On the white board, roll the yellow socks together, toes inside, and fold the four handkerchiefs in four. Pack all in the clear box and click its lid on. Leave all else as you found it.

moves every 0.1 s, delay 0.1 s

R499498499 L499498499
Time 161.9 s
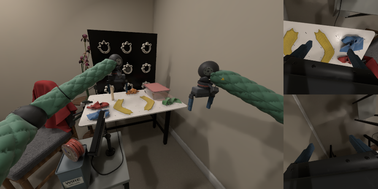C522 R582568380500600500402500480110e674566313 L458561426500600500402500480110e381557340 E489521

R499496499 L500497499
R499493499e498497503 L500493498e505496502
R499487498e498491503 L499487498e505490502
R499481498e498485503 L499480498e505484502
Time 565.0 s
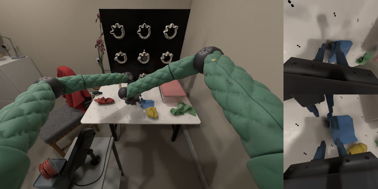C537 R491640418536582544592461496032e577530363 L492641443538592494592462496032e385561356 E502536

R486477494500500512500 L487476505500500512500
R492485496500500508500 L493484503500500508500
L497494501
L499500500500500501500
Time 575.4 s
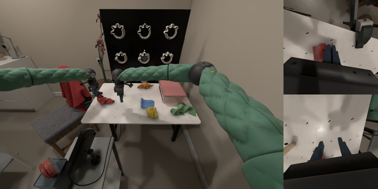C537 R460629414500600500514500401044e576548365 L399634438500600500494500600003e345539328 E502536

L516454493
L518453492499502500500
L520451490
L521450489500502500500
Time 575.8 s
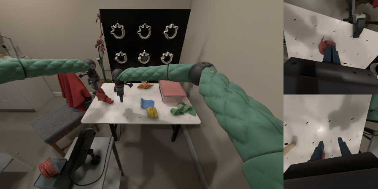C537 R460629414500600500514500401044e575548365 L406615435500600500497500600003e345531326 E502536

L522450489500502500500e508482504
L520451490500502500500
L517455491
L514456491499501500500
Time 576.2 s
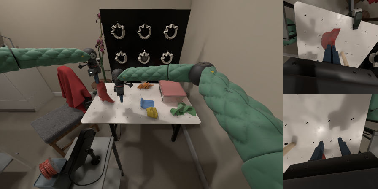C537 R460629414500600500514500401044e575548366 L414596432500600500499500600003e345523325 E502536

L512455492
L511455492
L510457493e509485504
L508467494
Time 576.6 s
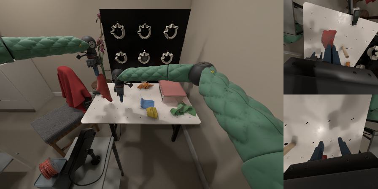C537 R460629414500600500514500401044e575548365 L418579429500600500500500600003e346517323 E502536

L506474496
L503487497
hold
hold
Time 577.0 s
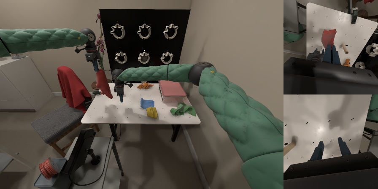C537 R460629414500600500514500401044e575548366 L419573428500600499500501600003e347514323 E502536

hold
hold
hold
hold
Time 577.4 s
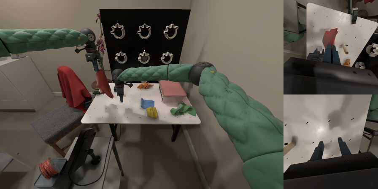C537 R460629414500600500514500401044e575548366 L419573428500600499500501600003e347514323 E502536

hold
hold
hold
hold
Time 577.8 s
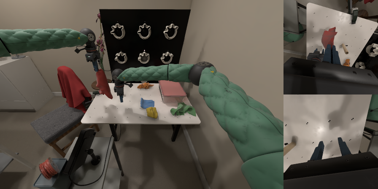C537 R460629414500600500514500401044e575548366 L419573428500600499500501600003e347514323 E502536

hold
hold
hold
hold
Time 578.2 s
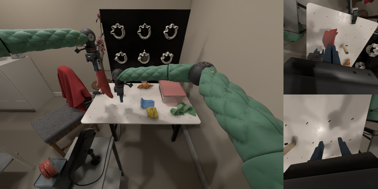C537 R460629414500600500514500401044e575548366 L419573428500600499500501600003e347514323 E502536

hold
hold
hold
hold
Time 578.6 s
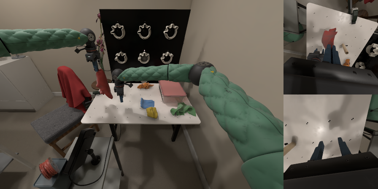C537 R460629414500600500514500401044e575548366 L419573428500600499500501600003e347514323 E502536

hold
hold
hold
hold
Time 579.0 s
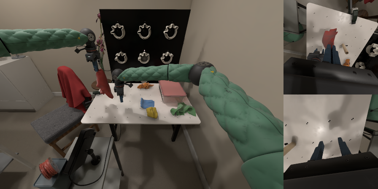C537 R460629414500600500514500401044e575548366 L419573428500600499500501600003e347514323 E502536

hold
hold
hold
hold
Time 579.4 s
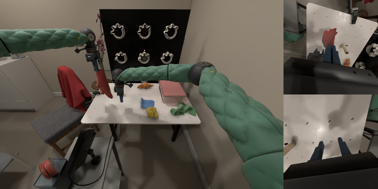C537 R460629414500600500514500401044e575548366 L419573428500600499500501600003e347514323 E502536

hold
hold
hold
hold
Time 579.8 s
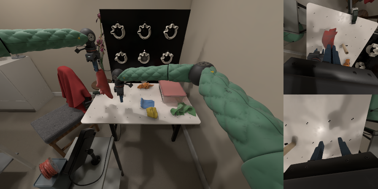C537 R460629414500600500514500401044e575548366 L419573428500600499500501600003e347514323 E502536

hold
hold
hold
hold
hold
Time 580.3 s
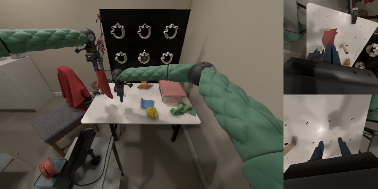C537 R460629414500600500514500401044e575548366 L419573428500600499500501600003e347514323 E502536

hold
hold
hold
L500502507
L499508517
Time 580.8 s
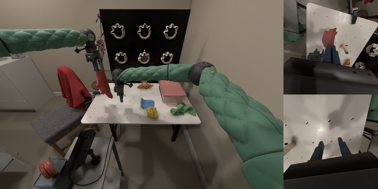C537 R460629414500600500514500401044e575548366 L419573429500600500500500600003e347514324 E502536

L499515527
L498520533
L498523530
L499523523
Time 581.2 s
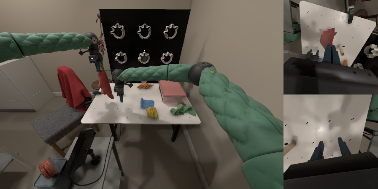C537 R460629414500600500514500401044e575548365 L418583442500600499500501600003e354518331 E502536

L500522509
L500522500e507511509
L500522493
L500522490
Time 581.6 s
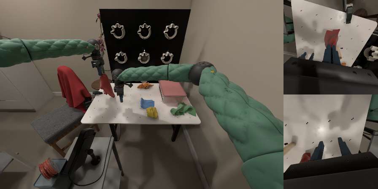C537 R460629414500600500514500401044e575548365 L417591443500600500500500600003e354521333 E502536

L499526484
L498528479
L498528473
L498528470
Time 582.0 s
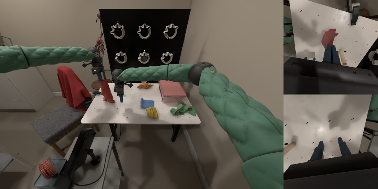C537 R460629414500600500514500401044e575548365 L416603435500600500500500600003e349526329 E502536

L498526471
L498524474500500500500
L500522476
L500522477e495510497
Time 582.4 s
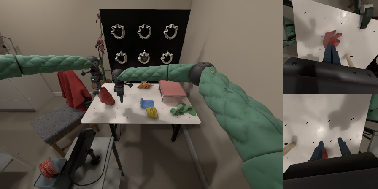C537 R460629414500600500514500401044e575548366 L415614425500600500500500600003e343530324 E502536

L501522477
L501523476
L500527472
L500530469
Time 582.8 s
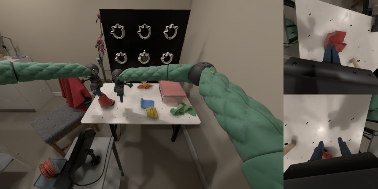C537 R460629414500600500514500401044e575548366 L415625415500600500500500600003e339534320 E502536

L500532468
L500531469e495514496
L501528472e496512497
L502523475e497511498
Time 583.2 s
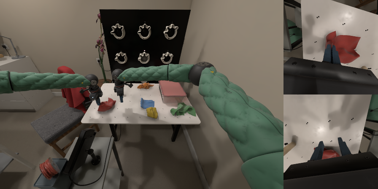C537 R460630414500600500514500401044e575549366 L415638404500600500500500600003e335539316 E502536

L502518479e499511500
L501512483500500500520e500507500
L501506489
L500500493500500500540
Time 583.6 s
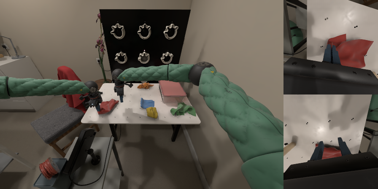C537 R460628415500600500514500401044e576548366 L416643397500600500500500600015e333539313 E502536

L500497496500500500531
L500496497
L499486502
L498475506
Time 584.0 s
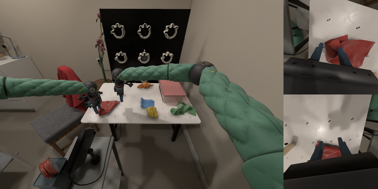C537 R460628415500600500514500401044e576548366 L415641396500600500500500600046e332539312 E502536

L497468509
L496470508
L497479505
hold
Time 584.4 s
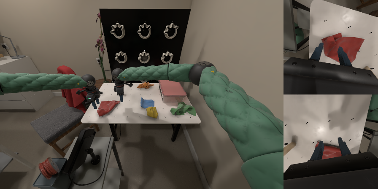C537 R460628415500600500514500401044e575548366 L413631400500600500500500600046e331536311 E502536

L501498499
hold
R500499500500500500503 L501499501
R498502503500502500500 L499502507
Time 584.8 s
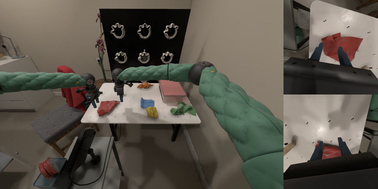C537 R460628415500600500514500401044e575548366 L413631400500600500500500600046e331536311 E502536

R494507509500504500505 L498506517e512502518
R489514516500505500500 L496513531e519503526
R485519523500505500503 L495517542
R484523525500505500500 L494521546
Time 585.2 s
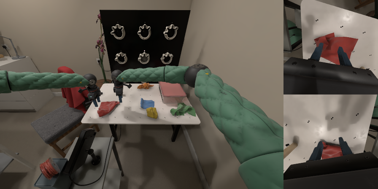C537 R456635421500600499508499400052e567553367 L411637412500600499500501600046e337537319 E502536

R484519525501505500500 L493517546501500500497
R487515519501505500500 L495513537
R491510513501504501500 L497508524
R496503506 L499502512
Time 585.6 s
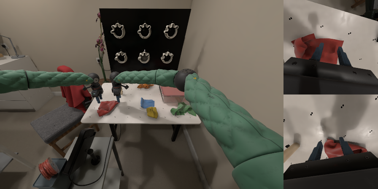C537 R450642430500600499501499400052e557558365 L409643427500600500500500600043e344541327 E502536

R499499501501501500503
hold
hold
hold
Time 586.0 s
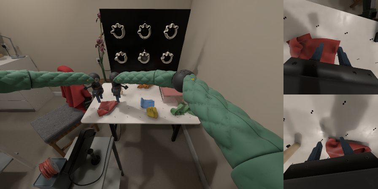C537 R450642430500600500500500400055e556558366 L409643428500600500500500600043e345542328 E502536

hold
hold
R500506499 L501505499
R498514499 L501511500
R497521499 L501517500
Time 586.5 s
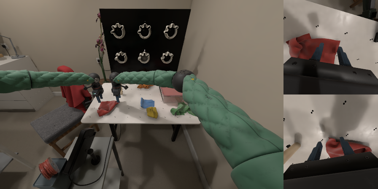C537 R449644430500600500500500400055e555560366 L409645428500600500500500600043e345543328 E502536

R497521500 L501518500e511511512
R498516499 L501515499
R500509498 L501508499
R502504498 L501504498
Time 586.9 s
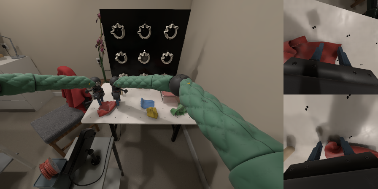C537 R448653430500600500500500400055e553565365 L409653429500600500500500600043e347546329 E502536

R501502499 L501502499
hold
hold
R501499499
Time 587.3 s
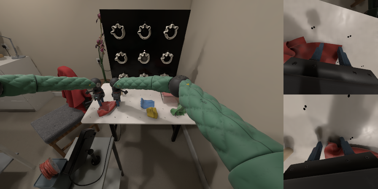C537 R448654431500600500500500400055e552566365 L409654429500600500500500600043e347546330 E502536

R501499499500500500493 L501499499500500500494
hold
hold
hold
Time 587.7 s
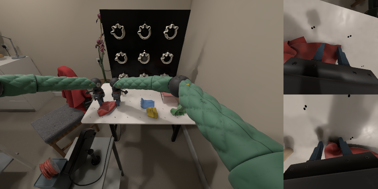C537 R448654431500600500500500400048e552566365 L409654429500600500500500600038e347546330 E502536

R501499498500500500493 L501499499500500500494
hold
hold
R501499499
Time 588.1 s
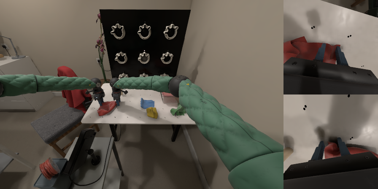C537 R448654430500600500500500400041e552566365 L409654429500600500500500600032e347546330 E502536

R501499499500500500490 L500499499500500501494
R501499499500500500490
R501499499500500500503
hold
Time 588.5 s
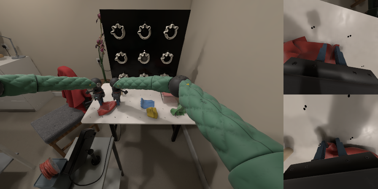C537 R448654431500600500500500400034e552566365 L409654429500600500500500600026e347546331 E502536

R501499499500500500490 L500499499500500500495
R501499498500500500493
hold
R501500499
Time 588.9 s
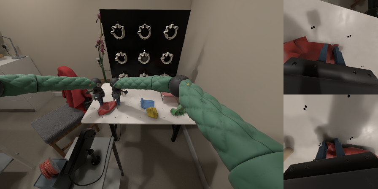C537 R448654430500600500500500400027e553565365 L409654429500600500500500600021e347546330 E502536

hold
R501499499500500500490 L501499499500500500494
R501499499500500501490
hold
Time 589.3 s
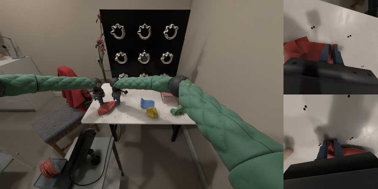C537 R448654430500600500500500400017e553566365 L409654429500600500500500600015e347546331 E502536

R501499499500500500503
hold
R500499499500500500495 L500499499500500500495
hold
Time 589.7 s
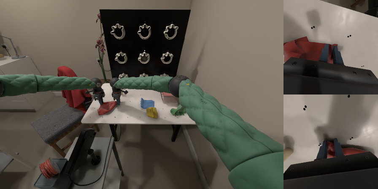C537 R448654431500600500500500400020e553566365 L409654429500600500500500600009e347546331 E502536

hold
hold
hold
hold
R501499498500500500495 L501499498500500500497
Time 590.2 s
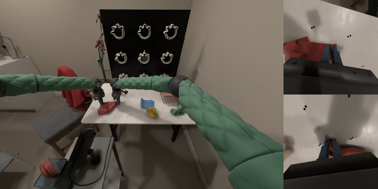C537 R448654431500600500500500400012e553566365 L409654429500600500500500600009e347546331 E502536

hold
R501499499500500500503 L500499499
hold
R501499499500500500495 L500499499500500500497
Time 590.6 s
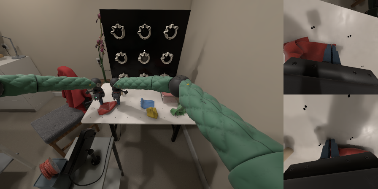C537 R448654431500600500500500400005e553566365 L409654429500600500500500600003e347546330 E502536

hold
hold
hold
hold
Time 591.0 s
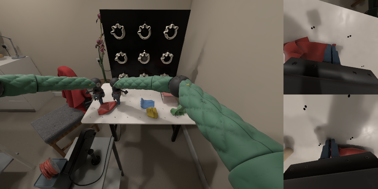C537 R448654431500600500500500400002e553566365 L409654429500600500500500600002e347547330 E502536

L501499499501499501504
hold
R501498498 L501498499500500500500
R501497498 L501497499
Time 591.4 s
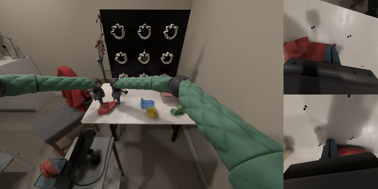C537 R448654430500600500500500400002e553566365 L409654429500600500500500600002e347546330 E502536

hold
hold
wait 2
R500497499
hold
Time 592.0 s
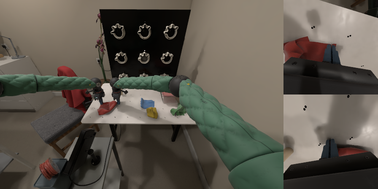C537 R448654430500600500500500400002e553565365 L409654429500600500500500600002e347546330 E502536

hold
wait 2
R502492498 L501492499
R503485498500499500500 L501485499
R503475498 L501475499500499500500
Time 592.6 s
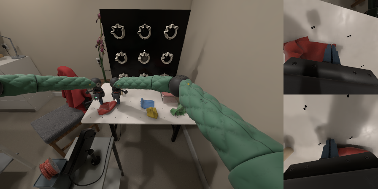C537 R448652430500600500500500400002e554564365 L409653429500600500500500600002e346545329 E502536

R503468498 L502468498
R504463498500499500500 L502462499500499500500
R506463498 L502462499e504489503
R507462500 L504462501e505487503
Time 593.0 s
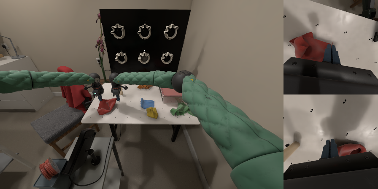C537 R450640430500600500502500400002e557556366 L409640429500600500498500600002e345540327 E502536

R508462502 L506462502
R510461503 L507460504
R512459504500501500500 L509458506
R515458507 L512459507500501500500
